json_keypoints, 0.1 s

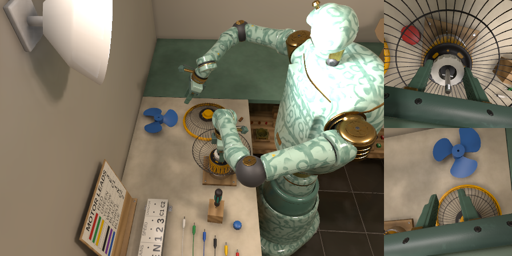R 510 -268 1011, 42 -2 -91, -6 -100 0, 36. L 385 12 940, 0 1 -100, 15 99 1, 55. Base. Camera 553 761 1964, -4 -66 -75, -100 8 -2
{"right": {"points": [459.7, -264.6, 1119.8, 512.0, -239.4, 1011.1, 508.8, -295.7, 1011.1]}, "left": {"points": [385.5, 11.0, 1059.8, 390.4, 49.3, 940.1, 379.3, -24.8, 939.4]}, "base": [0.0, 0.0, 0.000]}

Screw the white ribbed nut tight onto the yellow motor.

{"right": {"points": [460.5, -265.5, 1119.3, 512.7, -240.2, 1010.6, 509.4, -296.6, 1010.5]}, "left": {"points": [387.9, 9.1, 1059.5, 408.6, 39.1, 939.8, 367.4, -18.0, 939.1]}, "base": [0.1, -0.1, 0.000]}
